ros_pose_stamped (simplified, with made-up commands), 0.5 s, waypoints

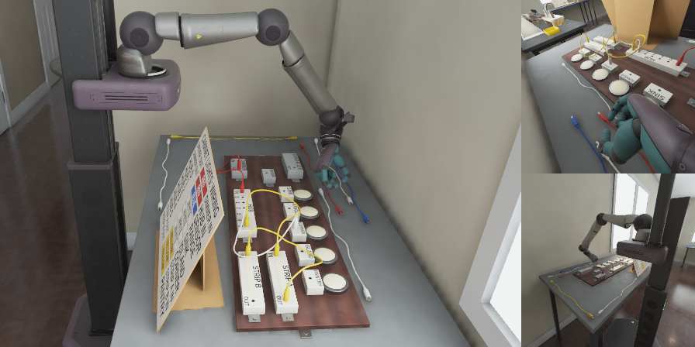R 641 -125 862, 49 -47 -73, -83 -51 -22, 8, tips 18 30 106, 18 63 108, 6 43 74, -10 40 67, -22 39 60. Base. Camera 223 -1281 1510, 13 88 -46, 99 -11 6
pose: {position: {x: 0.6408, y: -0.1246, z: 0.8619}, orientation: {x: 0.794, y: -0.487, z: 0.356, w: 0.081}}
gripper: {position: 0.0083}
thumb: {thumb_x: 0.0176, thumb_y: 0.0301, thumb_z: 0.1064}
index: {index_x: 0.0181, index_y: 0.0635, index_z: 0.1075}
middle: {middle_x: 0.0062, middle_y: 0.0433, middle_z: 0.0743}
ring: {ring_x: -0.0099, ring_y: 0.0402, ring_z: 0.0666}
little: {little_x: -0.0216, little_y: 0.0391, little_z: 0.0601}
base: {forward: 0.0000, left: 0.0000, turn_left: 0.000}

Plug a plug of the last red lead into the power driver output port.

pose: {position: {x: 0.6343, y: -0.1478, z: 0.8306}, orientation: {x: 0.792, y: -0.543, z: 0.253, w: 0.118}}
gripper: {position: 0.0085}
thumb: {thumb_x: 0.0176, thumb_y: 0.0296, thumb_z: 0.1062}
index: {index_x: 0.0180, index_y: 0.0636, index_z: 0.1076}
middle: {middle_x: 0.0062, middle_y: 0.0433, middle_z: 0.0744}
ring: {ring_x: -0.0099, ring_y: 0.0402, ring_z: 0.0667}
little: {little_x: -0.0215, little_y: 0.0391, little_z: 0.0602}
base: {forward: 0.0000, left: -0.0001, turn_left: 0.000}
